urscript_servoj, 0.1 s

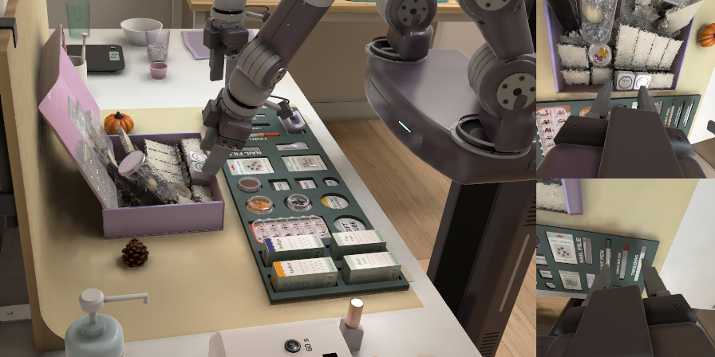R joints 9 10 38 95 1 36 -28, 417 -243 121, 1 1 -100, 31 -95 -1, 55. L joints -17 27 27 97 59 14 -42, 491 11 88, 29 -29 -91, -10 -96 28, 46. Torso joints 635. Base. Camera 694 1006 674, -26 -81 -52, -96 25 9
servoj([0.1543, 0.1750, 0.6697, 1.6606, 0.0177, 0.6299, -0.4818]) # right
rq_move(106) # right
servoj([-0.2948, 0.4679, 0.4786, 1.6919, 1.0212, 0.2360, -0.7329]) # left
rq_move(130) # left
set_torso([0.635])
set_base([0.000, 0.000, 0.0000])

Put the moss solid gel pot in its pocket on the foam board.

servoj([0.2257, 0.1759, 0.6525, 1.6489, -0.0025, 0.6594, -0.5364]) # right
servoj([-0.2958, 0.4645, 0.4954, 1.6764, 1.0404, 0.2375, -0.7500]) # left
set_base([0.000, 0.000, -0.0002])
